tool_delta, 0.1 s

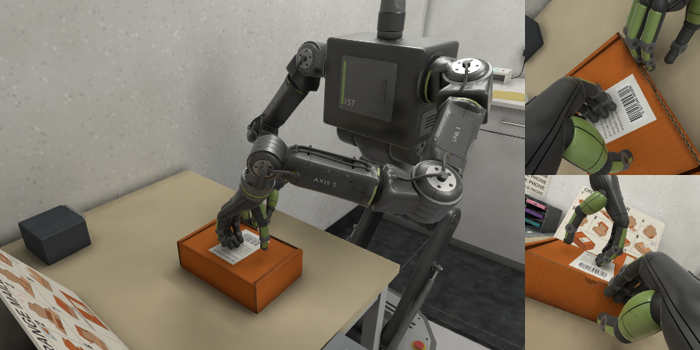R -21 546 831, -18 75 -64, -56 -61 -56, 21, tips 15 29 124, 21 65 126, 4 65 125, -12 65 122, -27 67 110. L -35 511 713, 17 97 -15, 77 -23 -60, 54, tips 15 -13 124, 20 -83 125, 4 -81 126, -13 -81 121, -28 -83 109. Base. Camera 1402, -1 44 90, 100 2 0

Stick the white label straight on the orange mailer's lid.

R499500501500500500499t500500500i500500500m500501499l500500500 L517502503499501501501t500500500i502499500m500500500r500500500l500501500 B500500500
